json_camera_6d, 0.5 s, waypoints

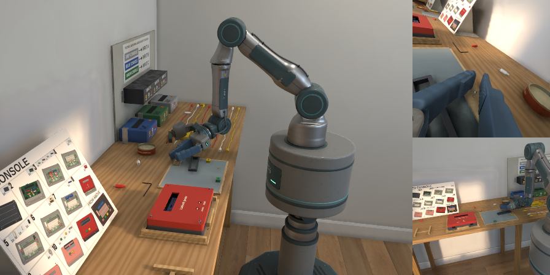R -128 70 1601, -74 51 -45, -64 -30 71, 13. Base. Camera 660, 4 -94 -35
{"arm": {"position": [-0.128, 0.070, 1.601], "rotation": [-0.226, -0.809, -0.543, -0.638, -0.298, 0.710], "gripper": 0.013}, "base": [0.000, 0.000, 0.000]}

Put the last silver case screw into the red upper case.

{"arm": {"position": [-0.128, 0.076, 1.603], "rotation": [-0.202, -0.826, -0.526, -0.638, -0.296, 0.711], "gripper": 0.013}, "base": [0.000, 0.000, 0.000]}
